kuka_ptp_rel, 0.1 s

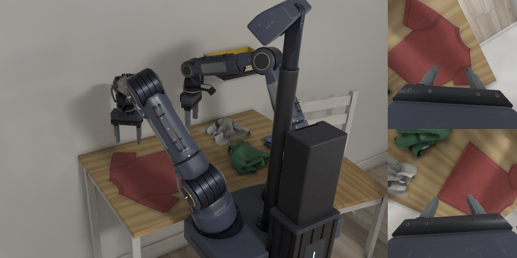R joints -31 44 -8 71 -13 75 -10, 524 -26 189, -1 -1 -100, -63 78 0, 70. L joints 2 29 4 83 -23 71 -28, 515 256 175, -1 0 -100, 61 79 0, 70. Torso joints 437. Base. Camera -842 782 985, 76 -45 -47, -51 -86 2

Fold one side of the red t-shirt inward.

R: PTP_REL {A1 1.14, A2 1.39, A3 0.83, A4 -1.21, A5 -0.63, A6 -0.19, A7 -4.00}
R: GRIP(63.1)
L: PTP_REL {A1 0.04, A2 2.37, A3 0.58, A4 -2.21, A5 -0.81, A6 0.03, A7 -3.10}
L: GRIP(63.0)
